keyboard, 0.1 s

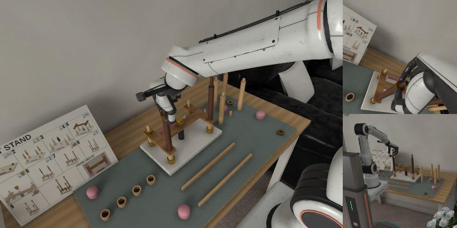R -66 483 560, 1 100 4, -42 -3 91, 14, tips 24 41 154, 25 89 157, 9 63 89, -15 61 79, -31 60 72. Base. Camera 781, -6 65 76, 100 9 0

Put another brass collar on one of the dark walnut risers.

> a1 index 0 2 0
